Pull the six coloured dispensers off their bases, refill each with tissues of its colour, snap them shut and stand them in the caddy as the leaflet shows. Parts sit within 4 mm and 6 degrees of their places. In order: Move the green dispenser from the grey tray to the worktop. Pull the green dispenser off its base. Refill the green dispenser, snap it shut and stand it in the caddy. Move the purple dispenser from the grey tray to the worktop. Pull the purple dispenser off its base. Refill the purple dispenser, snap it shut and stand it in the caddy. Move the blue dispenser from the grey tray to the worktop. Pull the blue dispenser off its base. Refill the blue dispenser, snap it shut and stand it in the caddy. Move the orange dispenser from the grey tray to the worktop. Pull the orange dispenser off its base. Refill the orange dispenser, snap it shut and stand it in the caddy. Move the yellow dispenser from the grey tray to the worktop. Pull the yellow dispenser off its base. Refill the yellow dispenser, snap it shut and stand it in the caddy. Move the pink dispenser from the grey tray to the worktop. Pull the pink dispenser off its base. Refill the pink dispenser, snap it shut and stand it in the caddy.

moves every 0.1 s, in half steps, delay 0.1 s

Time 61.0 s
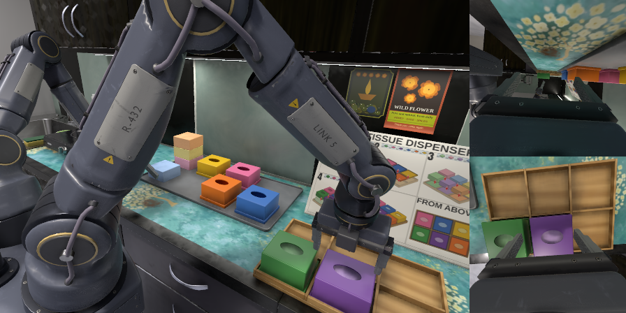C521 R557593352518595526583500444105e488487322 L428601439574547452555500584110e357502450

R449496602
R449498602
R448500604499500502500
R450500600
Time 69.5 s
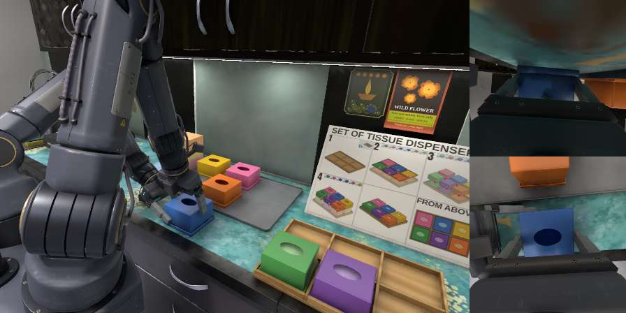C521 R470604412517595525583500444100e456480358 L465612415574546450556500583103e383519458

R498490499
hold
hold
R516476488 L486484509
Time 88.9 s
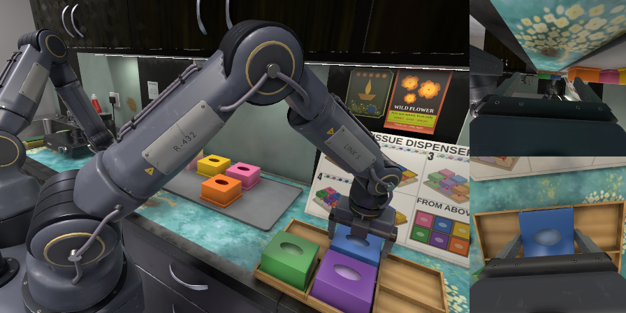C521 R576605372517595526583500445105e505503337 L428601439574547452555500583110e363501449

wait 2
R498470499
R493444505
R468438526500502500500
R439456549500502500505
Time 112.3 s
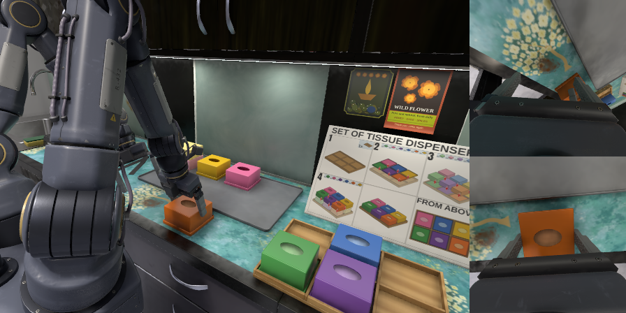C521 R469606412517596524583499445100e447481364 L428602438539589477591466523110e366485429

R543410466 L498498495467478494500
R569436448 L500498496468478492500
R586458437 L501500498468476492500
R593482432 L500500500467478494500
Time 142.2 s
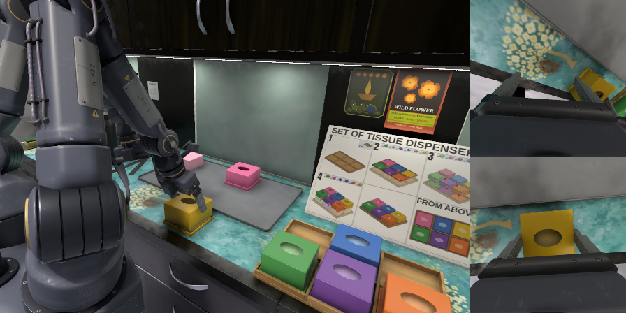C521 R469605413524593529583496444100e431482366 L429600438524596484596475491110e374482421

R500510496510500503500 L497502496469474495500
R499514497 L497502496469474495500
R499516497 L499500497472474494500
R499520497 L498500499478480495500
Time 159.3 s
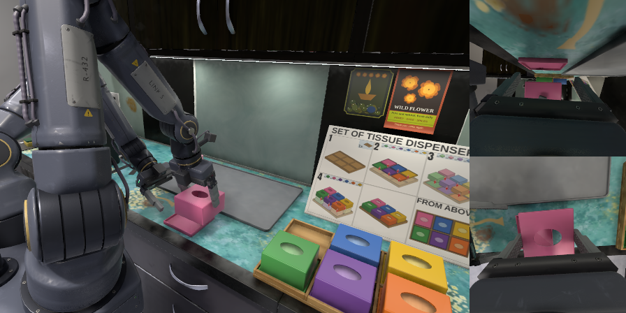C521 R481595404516596525584500445100e439477353 L459605424569553450562493578110e384505448

R594492435e562496465 L485488603550544509500
R584492441e556500469 L484488605548542508500
R566494454e543500475 L485486608545540509500
R548494467e530502482 L487486613545540509500
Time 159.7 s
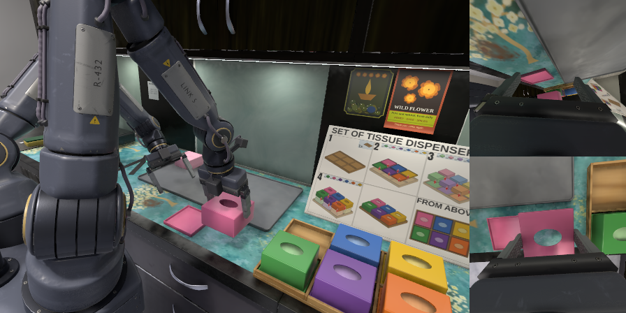C521 R500594391516596525584500445100e453476345 L455603445550573453582476551110e387500441

R522496485e514502494 L487488613544538508500
R507498495e504500500 L487488616544538508500
R498498499501500498500e500500504 L489488617544538508500
L493488619545540509500
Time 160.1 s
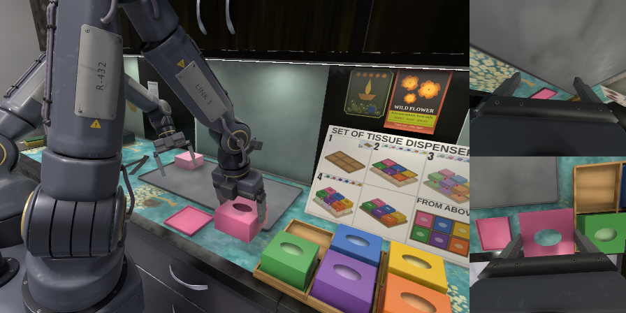C521 R507593387516596524584500445100e458476342 L453600469535588467594470518110e392501441

L494492617548542508500
L498496613550542509500
L500498605548542508500
L504498598548540508500
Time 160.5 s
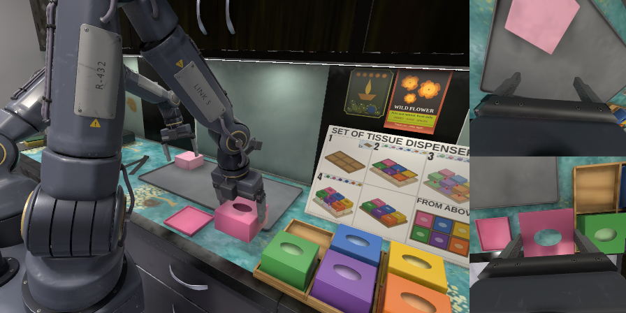C521 R507593387517595525584499445100e457476343 L452598493522597489595476480110e397507443

L504502589546540507500
L508504575542536507500
L507504554534528505500
L506504535523520503500
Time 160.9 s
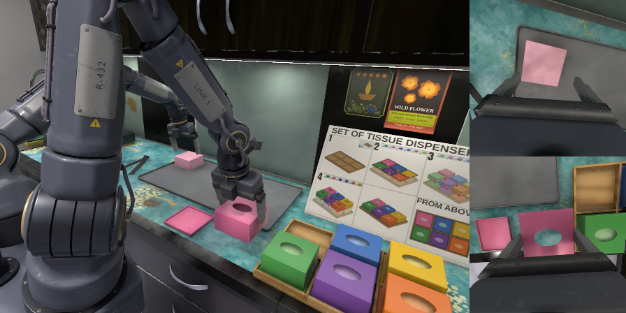C521 R507593387517595525584499445100e457476343 L453599511517597515586492449110e400511444

L505502516512510502500
L500500504
L499498497503500499500
hold
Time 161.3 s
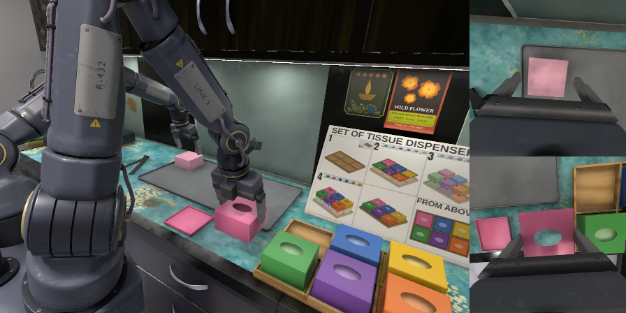C521 R507593387517595525584500445100e457476343 L454599516517596523581500441110e402512444

hold
L498524499
L498546499
L498558499
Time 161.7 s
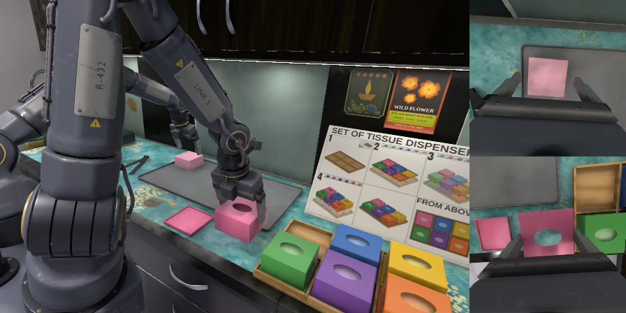C521 R507593387517595525584500445100e457476343 L454600516517595524581500441110e402512444

L500544500
L499528497
hold
hold
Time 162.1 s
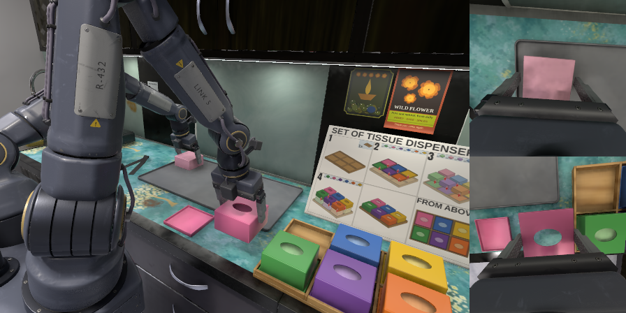C521 R507593387517595525584499445100e457476343 L454610516517596524581500441110e404517446

L498496499500500500475
hold
L498498499
hold
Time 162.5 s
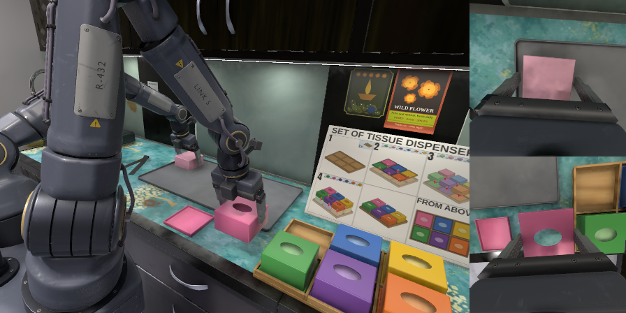C521 R507593387517595525584500445100e457476343 L454610516517596524581500441110e404517446

hold
hold
hold
hold
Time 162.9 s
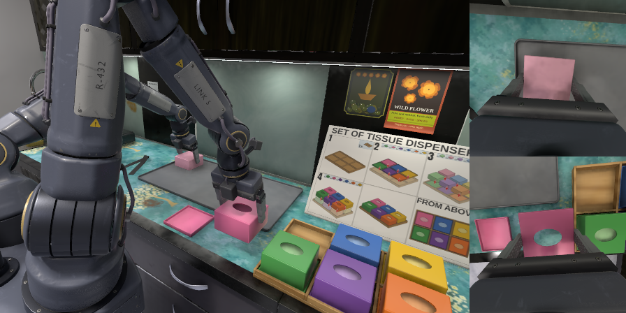C521 R507593387517595525584500445100e457476343 L454610516517596524581500441088e404517446

hold
hold
L501484482
L504470459
L510470426e509450450
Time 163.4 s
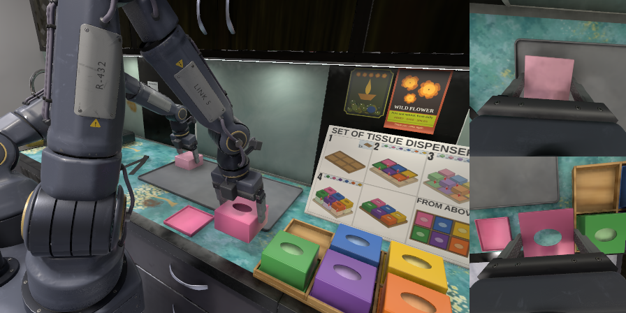C521 R507593387517595525584499445100e457476343 L454610515517596524581500441086e404516445

L515486397
L517496384500498500500
L516496381
L517496380497498501500
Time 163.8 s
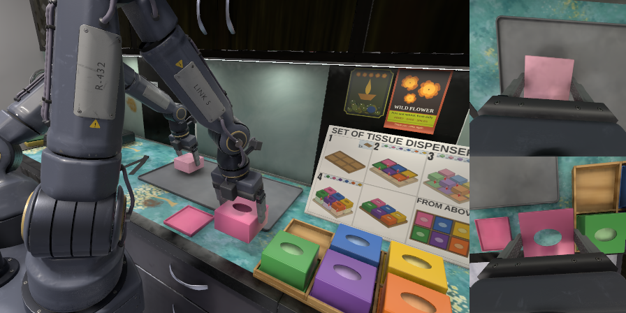C521 R507593387517595525584500445100e457476342 L457606497517595524581500441086e406505433

L516496381
L516498381499498502500
L516498381500498500500
L516498381
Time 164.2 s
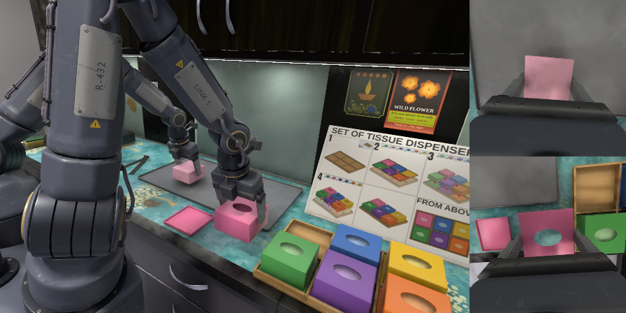C521 R507593387517595525584500445100e457476343 L461606473517596524582500443086e409497418

R498498499 L515496383
L516496381499498502500
L514498381
L515498383
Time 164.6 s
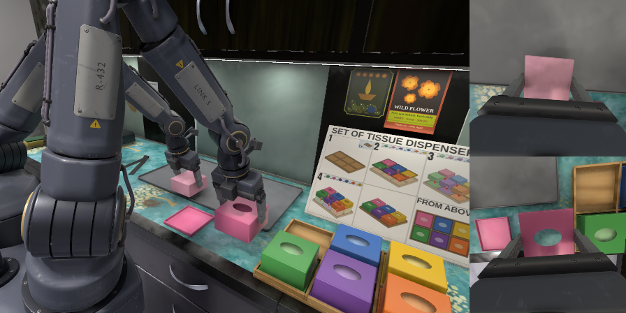C521 R507593387517595525584500445100e457476343 L464605448516596524582500443086e411493401

L514498385498498499500
L515498388
L513498396
L510498419
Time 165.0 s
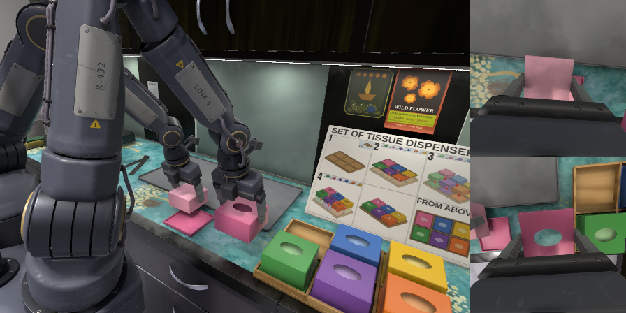C521 R507593387517595525584500445100e457476343 L468605424516596524583500445086e412492384

L505498439
L502498471
L499498488
hold
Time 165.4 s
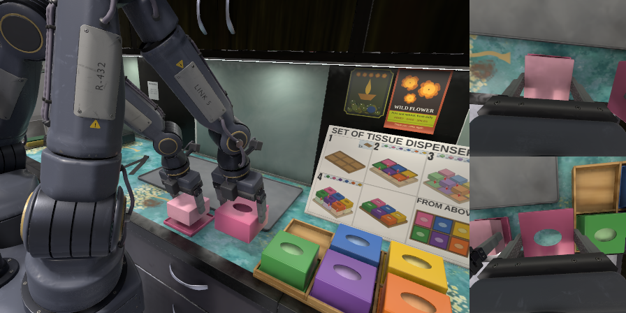C521 R507593387517595525584500445100e457476343 L470605412516596524583500445086e411493375

hold
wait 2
L497510501
L497522501499498502500
L497528501
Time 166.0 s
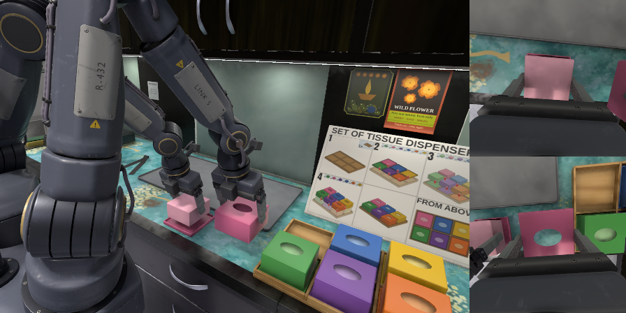C521 R507593387517595525584500445100e457476343 L470606412516596523583500444086e411493375

L500522500500500500524
L498512499
hold
hold
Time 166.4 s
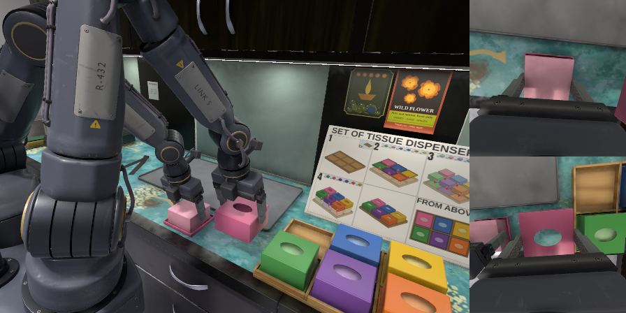C521 R507593387517595525584500445100e457476343 L470610412515596523583500445086e414495375

hold
hold
hold
hold
L498474499
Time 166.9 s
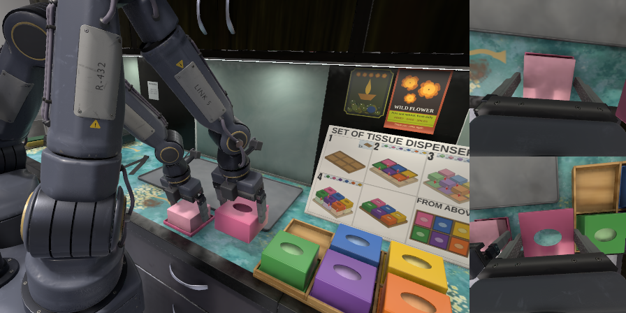C521 R507593387517595525584500445100e457476343 L470610412515596523583500445110e414495375

R495498502 L495450502
R476498514 L476430514
R453498529 L452430531e441456509
R427496547 L428450545e439458520
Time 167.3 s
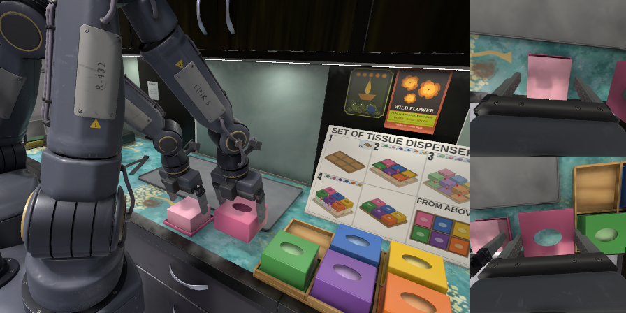C521 R506593388517595525583500445100e456476343 L468602413515596523583500445110e409491376

R411496556 L415476552e446464532
R404496560 L410496558
R403498561 L409502560
R407498559 L407506559
